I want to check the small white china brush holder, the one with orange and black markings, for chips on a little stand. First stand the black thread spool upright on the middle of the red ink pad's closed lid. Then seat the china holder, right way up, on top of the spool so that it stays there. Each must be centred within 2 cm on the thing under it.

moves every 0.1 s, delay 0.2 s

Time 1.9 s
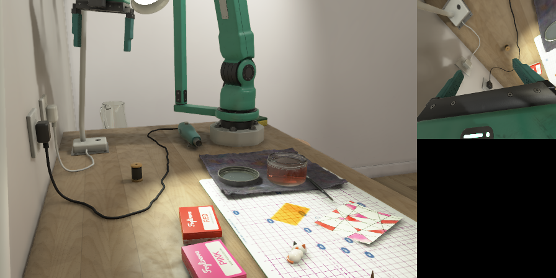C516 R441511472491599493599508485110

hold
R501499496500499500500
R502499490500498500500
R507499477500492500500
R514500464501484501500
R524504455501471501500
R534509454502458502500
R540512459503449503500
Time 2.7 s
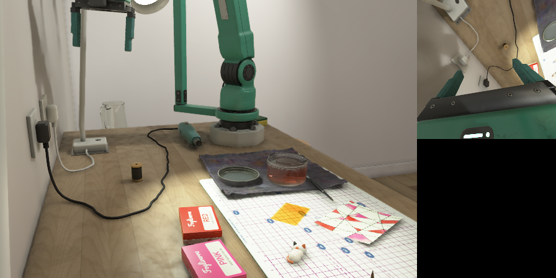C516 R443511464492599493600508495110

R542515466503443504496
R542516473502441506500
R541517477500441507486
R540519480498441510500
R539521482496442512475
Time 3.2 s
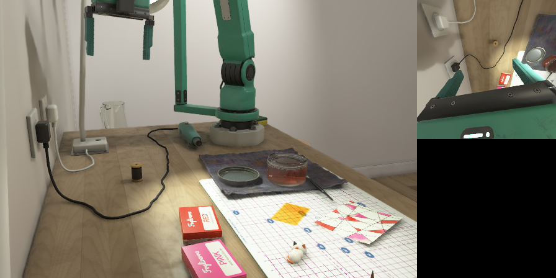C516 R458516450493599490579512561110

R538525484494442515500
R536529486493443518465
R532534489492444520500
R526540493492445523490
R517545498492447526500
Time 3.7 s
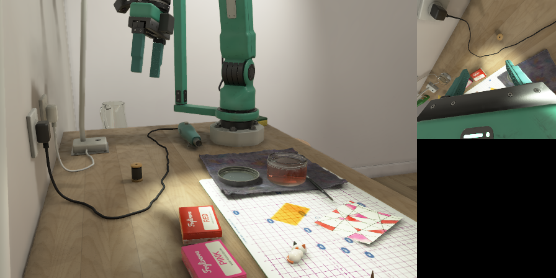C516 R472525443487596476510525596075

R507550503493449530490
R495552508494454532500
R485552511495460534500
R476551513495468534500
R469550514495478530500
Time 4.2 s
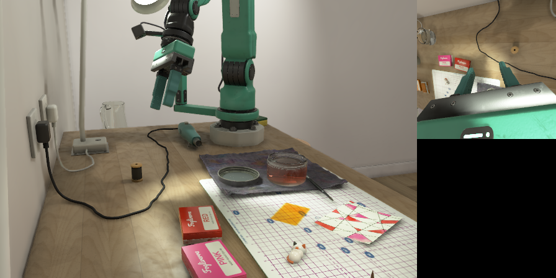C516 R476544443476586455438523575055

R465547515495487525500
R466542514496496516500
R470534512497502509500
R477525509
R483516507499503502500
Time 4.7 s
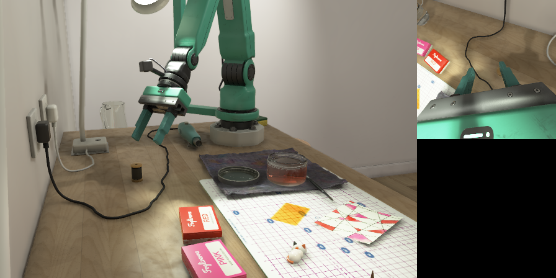C516 R465562448462572443418501557055

R490509504500502501500
hold
hold
hold
hold
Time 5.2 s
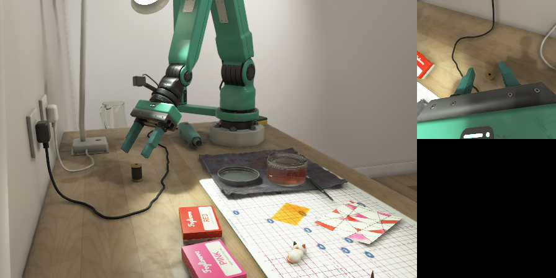C516 R460568450458571443420500560055

R499504500
R499509500
R499517501
R499523501
R500524501
R500521500
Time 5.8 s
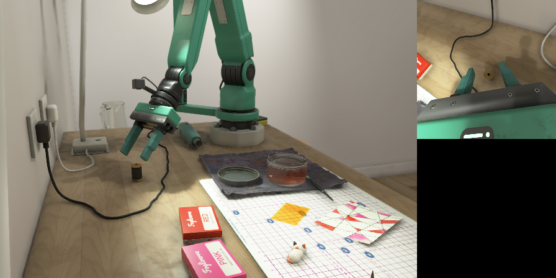C516 R459572451458571443420500560055

R500516500
R500512500
R500508500
hold
hold
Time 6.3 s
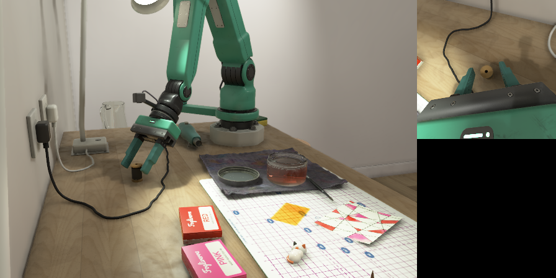C516 R459578451458571443420500560055

R500501500500500500469
hold
hold
hold
R500500500500500500497
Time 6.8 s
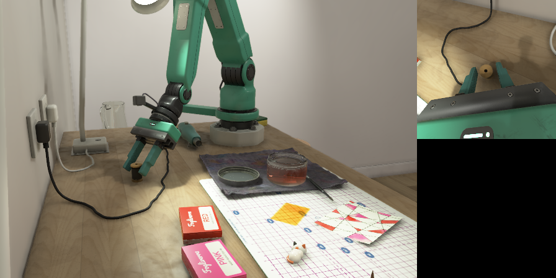C516 R459579451458571443420500560026

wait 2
R500494500
R501488498
R504477493500498500500
R510469486500496500500
R519465472500492500500
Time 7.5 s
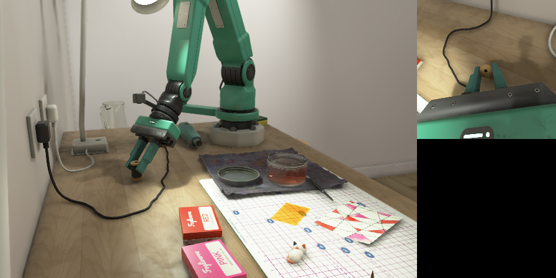C516 R460576450458571443420500559026

R528466459500489500500
R535472448500486500500
R541480441500485500500
R544487437500485500500
R546494436500485500500
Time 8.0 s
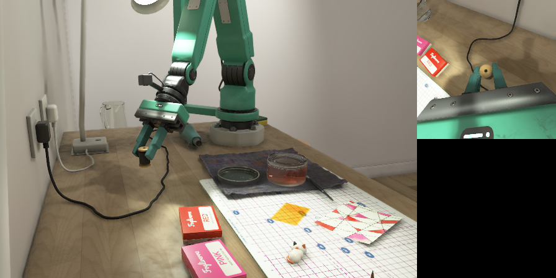C516 R469564435466571438412500547026

R546498435500485500500
R546502435500486500500
R545506436500487500500
R543509440499488500500
R538514449500490500500
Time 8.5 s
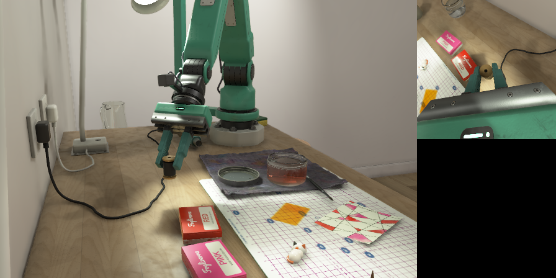C516 R486563410479571433404500529026

R531518459499492500500
R521519472
R513517484
R506512492
hold
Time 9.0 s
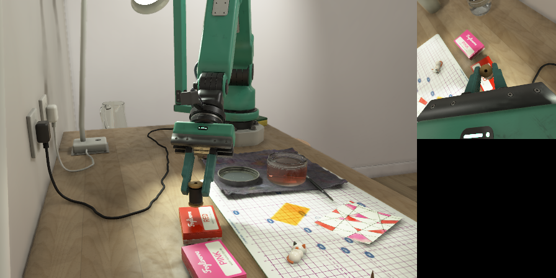C516 R497570394486571431402500520026

R502503499
hold
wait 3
R499501500
R499503499
R499505499
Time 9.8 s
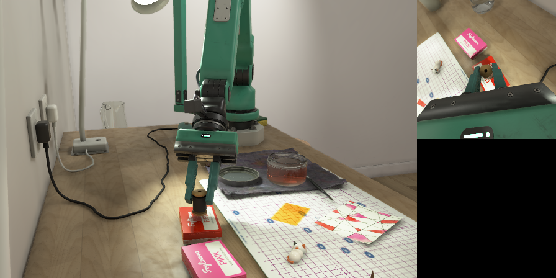C516 R498571394486570430402500519026

R499505500
R500505500
R500505500
R500505500
R500504500
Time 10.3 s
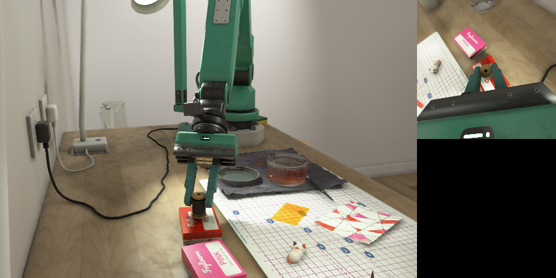C516 R497573394486570430402500519026

R500504500
R500504500
R500505500
R500500500
hold
hold
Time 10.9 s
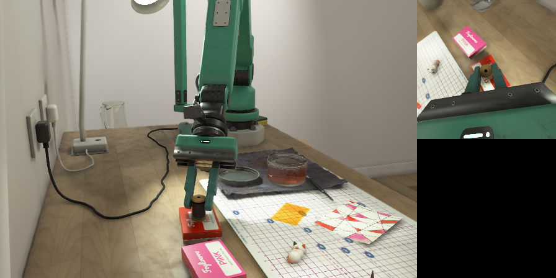C516 R497574394486570430402500519026

hold
hold
hold
R500500500500500500520
hold
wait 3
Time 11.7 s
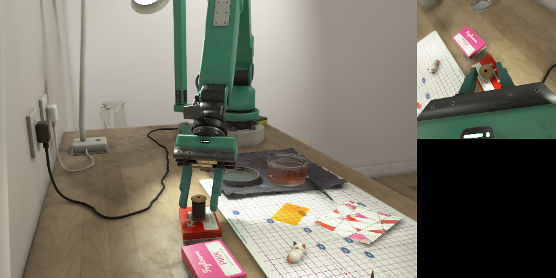C516 R497574394486570430402500519046

hold
R500494500
R500486500
R500475500501500500500
R501467500
R505466498501499500500
R512470494502498499500
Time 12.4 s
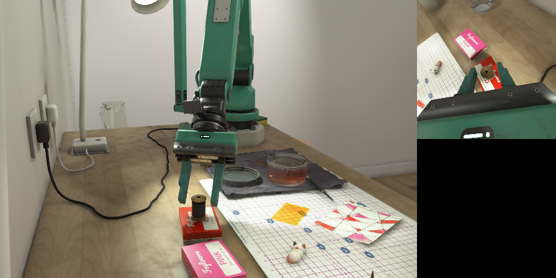C516 R497569394486571431402500519046

R526477487504495499500
R540483479506493498500
R553490473508491498500
R560495469509490497500
R564501467510490498500
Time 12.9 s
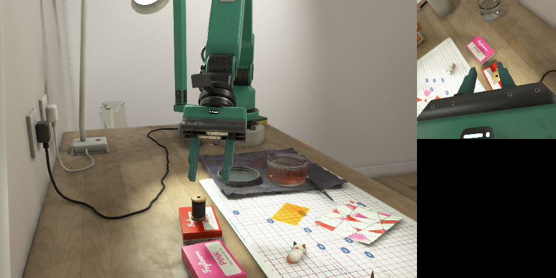C516 R505559389491574433401501514046

R564508467510490498497
R559519470509492498500
R551529475508493499500
R538535482506495499500
R525536489
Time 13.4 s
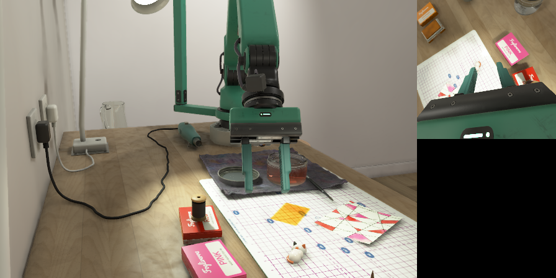C516 R529561377501582443400502502043

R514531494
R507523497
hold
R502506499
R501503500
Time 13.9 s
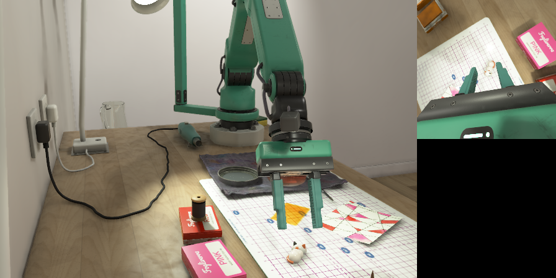C516 R537574373503585447400503499043

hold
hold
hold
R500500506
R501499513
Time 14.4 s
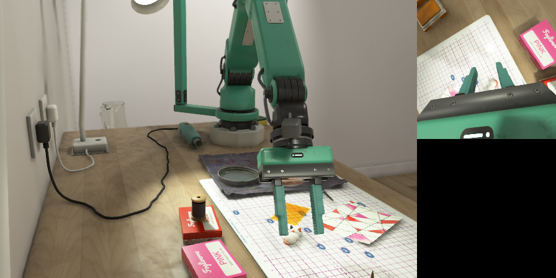C516 R537575373503584447400503498043

R502500524501500500500
R503501531
R503505531
R503509526501500500500
R502515517
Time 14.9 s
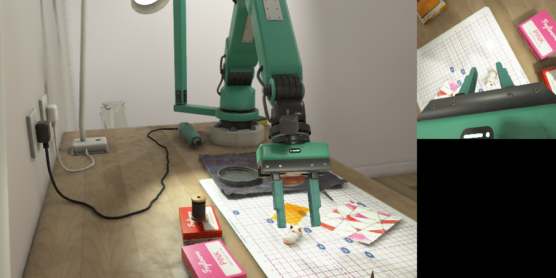C516 R538575381504585447400503498043

R501518509
R500518503
R500515501500500500500
R500510500
hold
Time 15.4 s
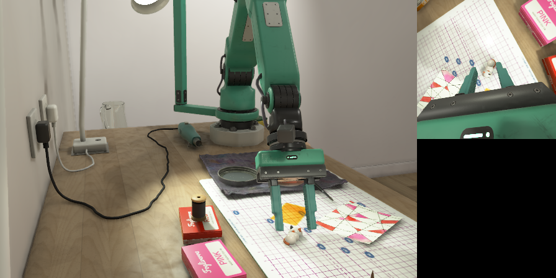C516 R538581386504585448400504498043

hold
R500501500500500500474
hold
hold
hold
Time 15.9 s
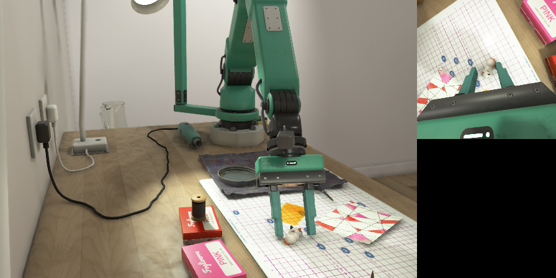C516 R538582386504585448400504498025

hold
hold
R500495500500500500496
R500489500
R498477500
R496467501500501500500
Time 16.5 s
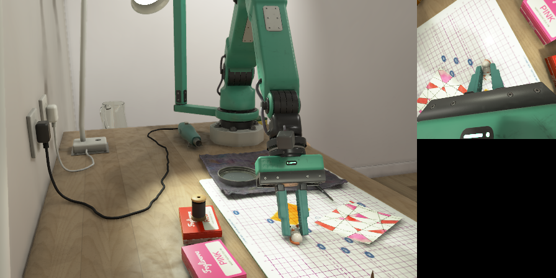C516 R538580386504585448400504498019

R489455503500502500500
R480448505500504500500
R466449509500506500500
R453456512500509500500
R441470515500511500500
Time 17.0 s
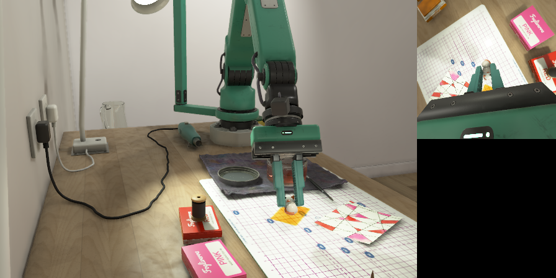C516 R533565387502585447400504502019

R435484516500513500500
R433496517500513500500
R435506516500513500500
R445514514500510500500
R457520511501508500500
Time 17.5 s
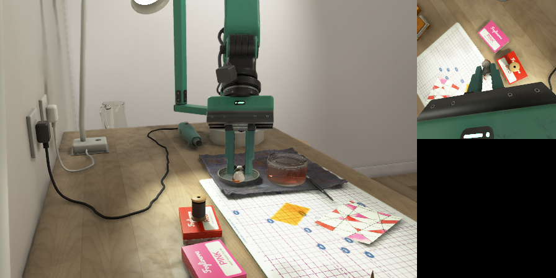C516 R510558393494585447402504517019

R473520507500505500500
R484518504500503500500
hold
hold
hold
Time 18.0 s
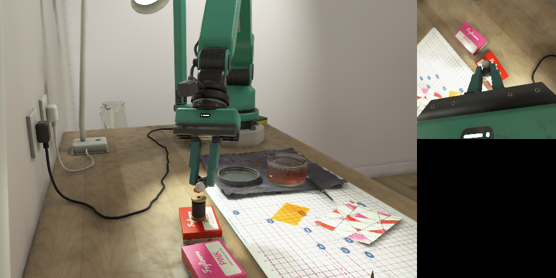C516 R498565396490585448403504525019

R500501500
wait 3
R500502499
R499504499
R499505499
R499505499
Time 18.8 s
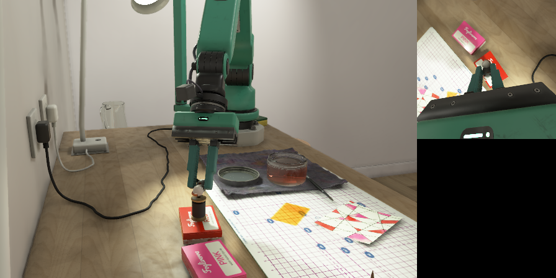C516 R498566396490585448403504525019

R499505500
R500505500
R500505500
R500504500
R500504500
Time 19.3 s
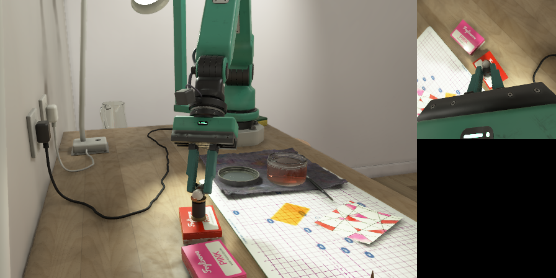C516 R498568395490585448403504525019

R500500500
hold
hold
hold
hold
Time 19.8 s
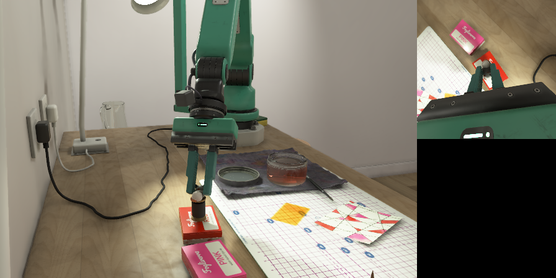C516 R498568395490585448403504525019

hold
R500500501500500500520
hold
hold
hold
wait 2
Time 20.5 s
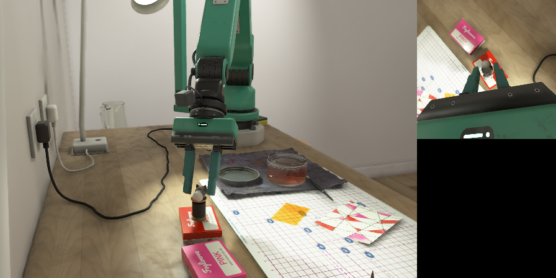C516 R498568396490585448403504525039

R500499500
R500495500
R500490500
R501480501
R501471502
R501462505
R502457508501500500500
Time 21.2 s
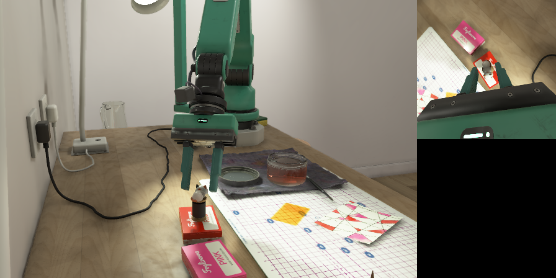C516 R498564396490585448403504525039

R502458510
R502463511
R502473509
R501481507
R501490504
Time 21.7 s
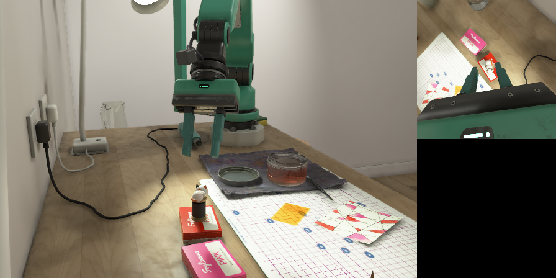C516 R499549399490585449403504525039

hold
hold
hold
hold
hold
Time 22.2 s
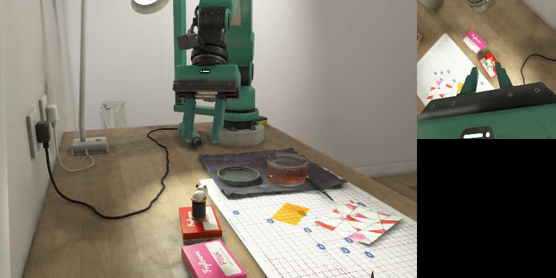C516 R499546400490585449403504525039

hold
hold
hold
hold
hold
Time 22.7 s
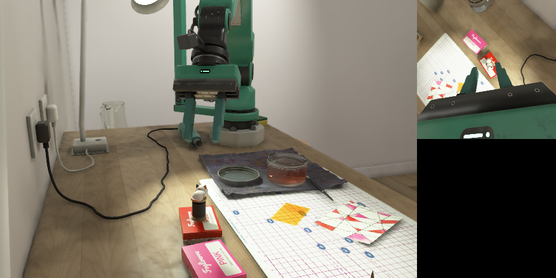C516 R499546400490585449403504525039

hold
hold
hold
hold
hold
